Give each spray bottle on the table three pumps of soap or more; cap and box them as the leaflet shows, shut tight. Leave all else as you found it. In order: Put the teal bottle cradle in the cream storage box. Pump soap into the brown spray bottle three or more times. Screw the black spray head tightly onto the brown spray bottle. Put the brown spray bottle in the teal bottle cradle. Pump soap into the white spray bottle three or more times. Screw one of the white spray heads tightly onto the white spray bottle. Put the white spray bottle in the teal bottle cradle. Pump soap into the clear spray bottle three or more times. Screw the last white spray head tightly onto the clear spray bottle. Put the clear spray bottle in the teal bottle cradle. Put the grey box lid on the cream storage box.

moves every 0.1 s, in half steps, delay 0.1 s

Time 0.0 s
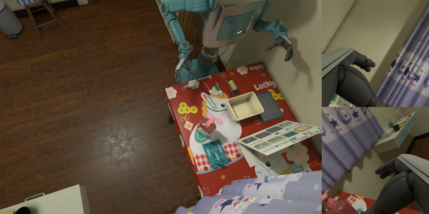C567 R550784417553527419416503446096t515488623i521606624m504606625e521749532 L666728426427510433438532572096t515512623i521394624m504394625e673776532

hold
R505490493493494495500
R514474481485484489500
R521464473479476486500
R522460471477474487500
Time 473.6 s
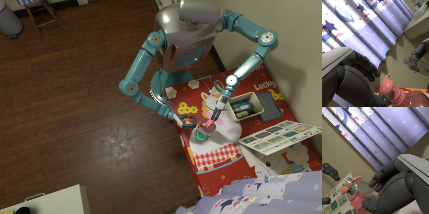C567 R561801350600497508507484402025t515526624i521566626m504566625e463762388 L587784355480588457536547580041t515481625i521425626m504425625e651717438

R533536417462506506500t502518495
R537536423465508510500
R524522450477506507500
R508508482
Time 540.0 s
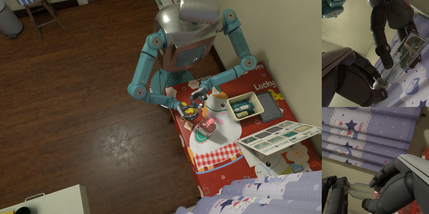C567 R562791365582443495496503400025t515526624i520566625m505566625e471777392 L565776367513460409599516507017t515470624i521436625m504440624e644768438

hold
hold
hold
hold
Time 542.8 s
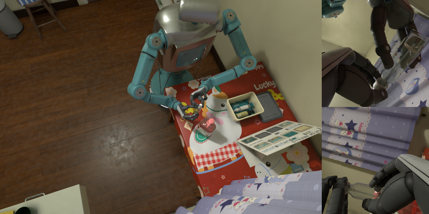C567 R562791365582443495496503400025t515526624i520566625m505566625e471777392 L565776367513460409599516507017t515470624i521437625m504439624e644768438

hold
hold
hold
hold
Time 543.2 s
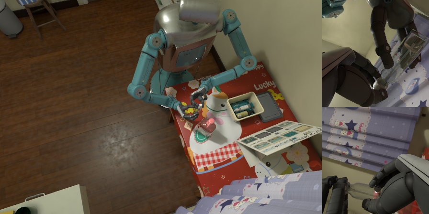C567 R562791365582443495496503400025t515526624i520566625m505566625e471777392 L565776367513460409599516507017t515470624i521437625m504439624e644768438

hold
hold
hold
hold
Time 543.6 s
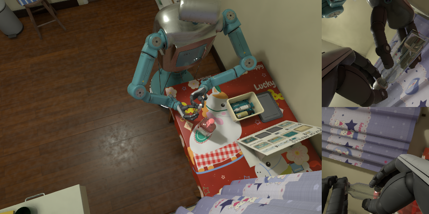C567 R562791365582443495496503400025t515526624i520566625m505566625e471777392 L565776367513460409599516507017t515470624i521437625m504439624e644768438

hold
hold
hold
hold
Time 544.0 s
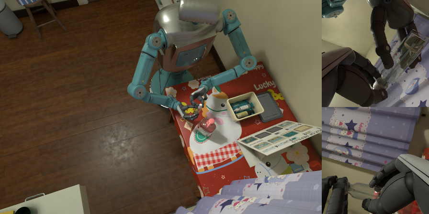C567 R562791365582443495496503400025t515526624i520566625m505566625e471777392 L565776367513460409599516507017t515470624i521437625m504439624e644768438

hold
hold
hold
Lt502482495m500507497
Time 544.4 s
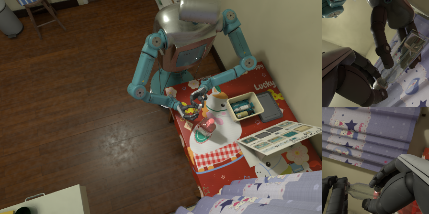C567 R562791365582443495496503400025t515526624i520566625m505566625e471777392 L565776367513460409599516507017t515470624i521437625m504439624e644768438

hold
hold
hold
hold
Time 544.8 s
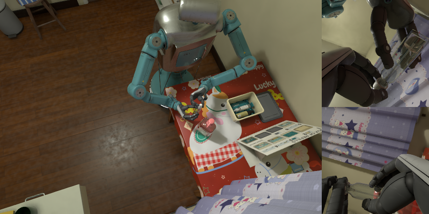C567 R562791365582443495496503400025t515526624i520566625m505566625e471777392 L565776367513460409599516507017t515470625i521437625m504439624e644768438

hold
L500506500
R500500500500498500500 L500510500500502500500
R500500498502486500500 L502508500498512500500
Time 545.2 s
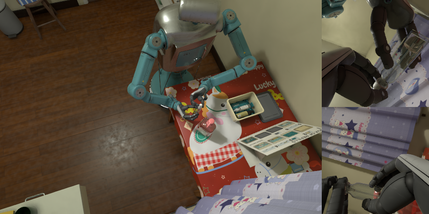C567 R562791365582443495496503400025t515526624i520566625m505566625e471777392 L565777367513460409599516507017t515470625i521437625m504440624e644769438

R499498494502472500500 L504504499498524498500
R500498492502464502500t503515497i500489497m500497500 L506504499498530498500e517466494
R501500494502464502500t504517496i500488497 L508504498498532500500
R501498494502464500500t504518495i500487496m500496499e502472483 L506504501498532500500
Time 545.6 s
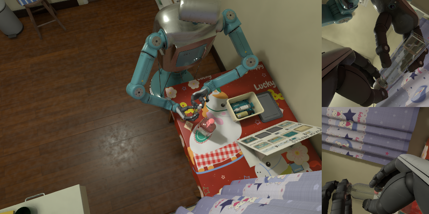C567 R562791365582443508513504401025t514526624i520565625m505567625e469774391 L565777367500458409599515493017t515470625i521437625m504440624e647765437

R501498496502464500500i499486496 L506504501498532498500
R503498495504464499500m500495498 L508504498498532498500
R503498495504464501500 L507504496498532498500
R503498493502464502500 L505502497498532500500
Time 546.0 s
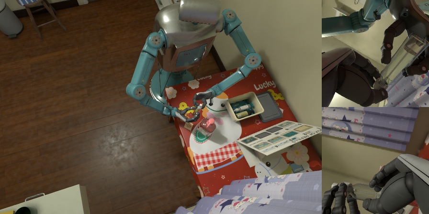C567 R562792364577443528538506408025t514526624i520566625m505567625e471769387 L566778367479457412594515470017t515470625i521437625m504440624e648759436

R503498495502464500500 L503502497498532500500
R503498495504464499500 L505502497498532498500e488500492
R503498495504466499500 L505502497498532498500
R503498495502466502500 L505504497498530500500e482514494
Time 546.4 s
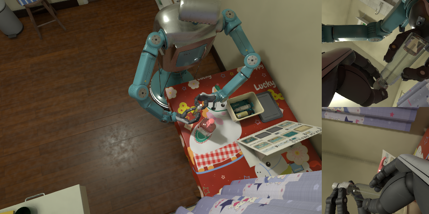C567 R562791364568442546561508421025t514526624i520566625m504566625e475767385 L566777367459455421585514449017t515470625i521437625m504440624e646756433

R503498497502464500500 L503502495498530500500e476520493
R503498497502464500500 L505504495498532500500
R505498497504466499500 L505504497498530498500
R504498499502478500500e523512501 L502504500500518498500
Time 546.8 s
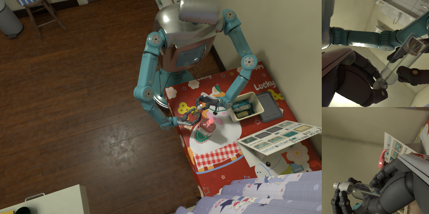C567 R562791364554441560579510439025t515526624i519566625m504566625e483767382 L566778366443454432571513431017t515470625i521437625m504439624e640759432

L500502500500506500500
hold
hold
hold
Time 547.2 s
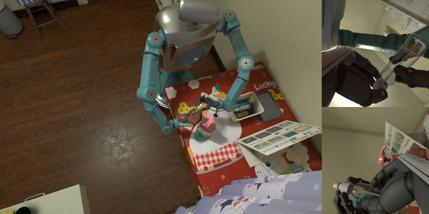C567 R562791364548441565584510447024t515526624i519566625m504566625e487769383 L566778366437454438565513425017t515470625i521437625m504439624e637759430

hold
hold
Rm500497499
hold
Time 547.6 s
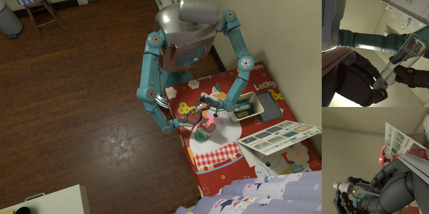C567 R562791364548441565584510447024t515526624i519566625m504566625e486769383 L566778366437454438565513425017t515470625i521437625m504439624e637759430

hold
hold
hold
hold
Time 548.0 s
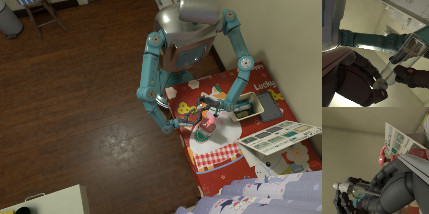C567 R562791364548441565584510447025t515526624i519566625m504566625e486769383 L566778366437454438565513425017t515470625i521437625m504439624e637759430

R500498500
Lt504482494
hold
hold
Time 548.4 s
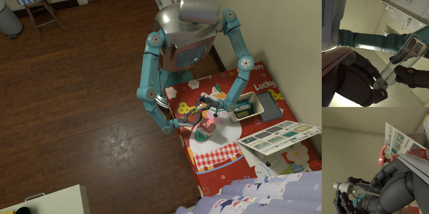C567 R562791363548441565584510447025t515526624i519566625m504566625e486769383 L566778366437454438565513425017t515470625i521437625m504439624e637759430

hold
hold
hold
hold
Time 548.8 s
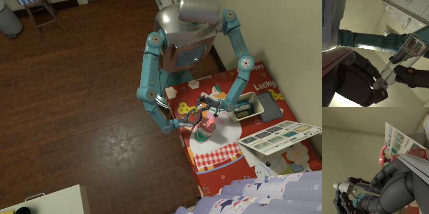C567 R562791363548441565584510447025t515526624i519566625m504566625e486769383 L566778366437454438565513425017t515470625i521437625m504439624e637759430

hold
hold
hold
hold
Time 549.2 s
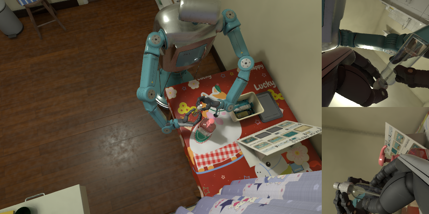C567 R562791363548441565584510447025t515526624i519566625m504566625e486769383 L566778366437454438565513425017t515470625i521437625m504439624e637759430

hold
hold
hold
hold
